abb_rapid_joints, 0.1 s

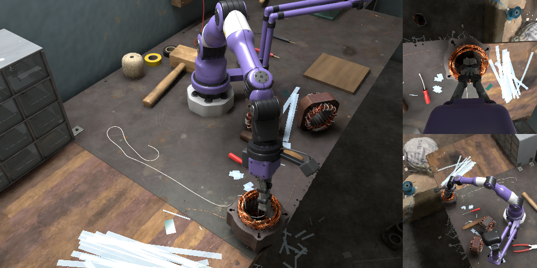R joints -4 40 72 1 49 -44, 477 31 106, 33 2 -94, 70 -68 24, 0. Camera 872 -160 709, -71 11 -69, 15 99 0
MoveAbsJ [-4.0,39.6,71.6,0.5,49.2,-44.0], vmax, fine, tool0;
g_MoveTo 0.0;

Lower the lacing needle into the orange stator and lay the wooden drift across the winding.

g_MoveTo 15.0;
